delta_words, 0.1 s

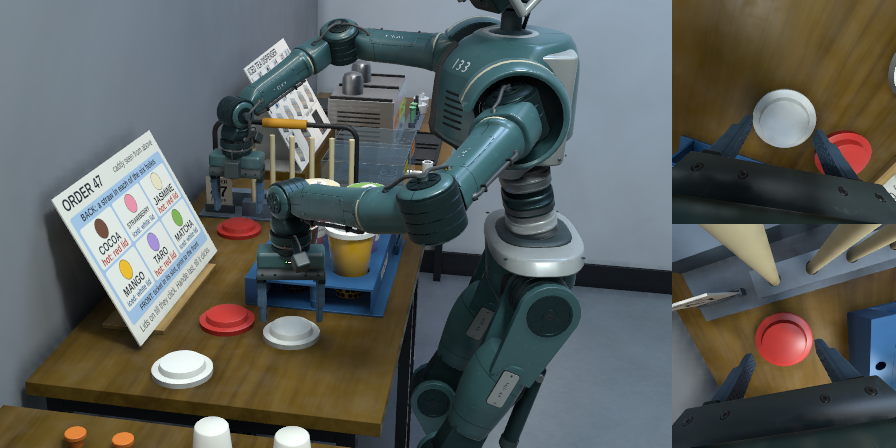R -201 709 1836, 0 100 1, 98 0 -19, 83. L -66 726 1376, 0 100 -1, -100 0 -1, 83. Base. Camera 769, 1 38 93, 100 -1 0

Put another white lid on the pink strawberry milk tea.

L left 1 down 12 ccw 4 close 4 B500500500
